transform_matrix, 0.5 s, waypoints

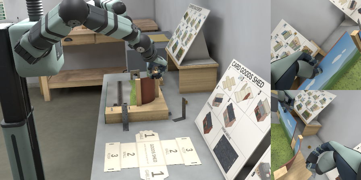R 545 -144 190, -13 29 -95, 91 42 0, 26, tips 13 17 104, 20 56 105, 5 56 105, -9 37 47. L 546 127 206, 6 -4 -100, -100 1 -7, 0, tips 13 -33 104, 20 -45 105, 6 -44 106, -8 -32 50. Base. Camera 405 -1374 590, 4 94 -35, 100 -6 -5
right matrix: -0.397 0.909 -0.128 0.545 0.862 0.417 0.286 -0.144 0.313 0.004 -0.950 0.190; gripper: 0.026; thumb: 0.013 0.017 0.104; index: 0.020 0.056 0.105; middle: 0.005 0.056 0.105; ring: -0.009 0.037 0.047
left matrix: -0.017 -0.998 0.065 0.546 -0.999 0.015 -0.039 0.127 0.038 -0.065 -0.997 0.206; gripper: 0.000; thumb: 0.013 -0.033 0.104; index: 0.020 -0.045 0.105; middle: 0.006 -0.044 0.106; ring: -0.008 -0.032 0.050
base: 0.000 0.000 0.000

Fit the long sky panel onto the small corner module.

right matrix: -0.397 0.909 -0.128 0.546 0.862 0.417 0.286 -0.145 0.314 0.003 -0.949 0.189; gripper: 0.011; thumb: 0.014 0.026 0.102; index: 0.019 0.051 0.104; middle: 0.005 0.052 0.104
left matrix: -0.017 -0.998 0.064 0.543 -0.999 0.015 -0.039 0.098 0.038 -0.065 -0.997 0.198; thumb: 0.013 -0.044 0.100; index: 0.019 -0.041 0.103; middle: 0.005 -0.040 0.104
